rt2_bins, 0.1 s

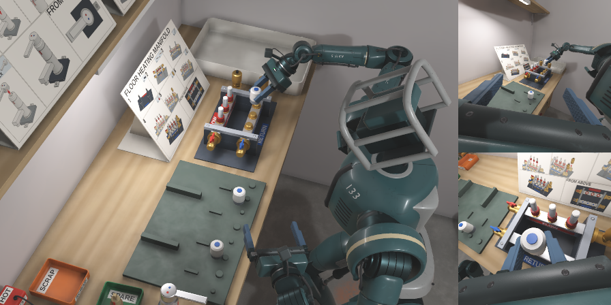R 358 -474 976, 67 27 -69, 37 -93 0, 37. L 321 160 1113, 23 -97 -7, -97 -22 -12, 110. Base. Camera 431 953 2241, 0 -68 -74, -100 -5 4

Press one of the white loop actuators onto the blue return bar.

0 126 118 121 128 128 124 193 128 128 128 128 128 128 0 128 128 128
